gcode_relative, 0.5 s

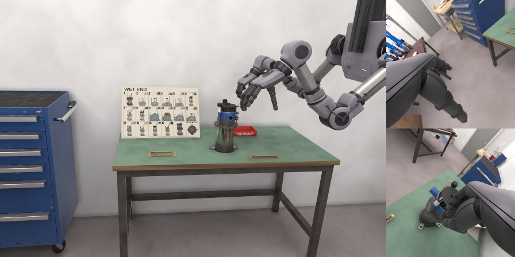R 485 -367 313, 0 0 -100, 96 27 0, 18, tips 15 32 124, 22 65 125, 5 65 125, -12 43 55, -28 40 51. L 590 285 412, 0 0 -100, -100 0 0, 96, tips 15 12 123, 26 -105 124, 5 -106 125, -16 -106 122, -40 -102 103. Base. Camera 900 1314 653, -7 -95 -30, -100 6 4

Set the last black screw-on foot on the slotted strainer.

T1 G91 G1 X34.5 Y34.6 Z5.8 A0.0 B0.1 C20.6 S2.8
T1 M100 (thumb) 1.0 8.5 -4.7
T1 M100 (index) 0.0 -4.0 -1.2
T1 M100 (middle) 0.0 -4.0 -2.0
